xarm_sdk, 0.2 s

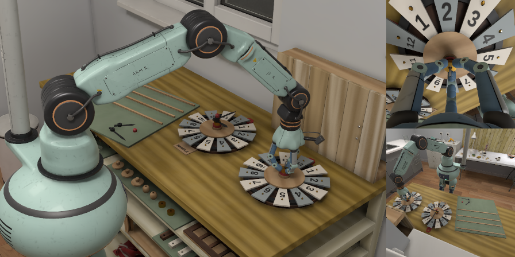R 581 -204 60, 0 -1 -100, -99 -14 0, 14, tips 0 -14 146, 13 5 144, -13 10 145. Base. Camera -432 -1060 974, 52 68 -51, 79 -61 0
arm.set_servo_cartesian([580.9, -203.9, 59.6, 180.0, -0.3, -82.2])
arm.set_gripper_position(82)
arm.move_thumb(0.0, -14.2, 145.8)
arm.move_index(12.6, 4.9, 144.0)
arm.move_middle(-13.4, 10.4, 144.8)
base.move(0.0, 0.0, 0.0)

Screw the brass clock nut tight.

arm.set_servo_cartesian([581.3, -201.7, 56.6, 180.1, -0.3, -82.1])
arm.set_gripper_position(0)
arm.move_thumb(0.0, -12.1, 144.3)
arm.move_index(8.1, 3.4, 142.0)
arm.move_middle(-9.9, 7.0, 142.9)
base.move(0.0, 0.1, 0.0)
